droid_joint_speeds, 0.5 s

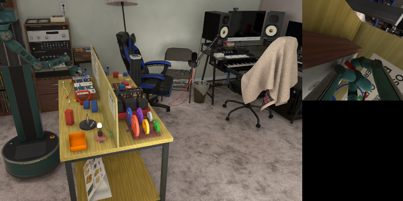R joints -111 29 72 -2 -84 22, -99 583 893, -4 84 -55, 6 55 83, 11, tips 0 28 102, 4 2 146, -7 4 148. Torso joints 713. Base. Camera 2300 407 1792, -84 31 -45, 33 94 3

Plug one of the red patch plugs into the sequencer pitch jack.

[0.00, 0.00, 0.09, 0.00, -0.08, 0.00, 0.91, 0.000, 0.003, 0.007, 0.000, 0.000, 0.000, 0.000, 0.000, 0.000, 0.000, 0.000, 0.000, 0.000]
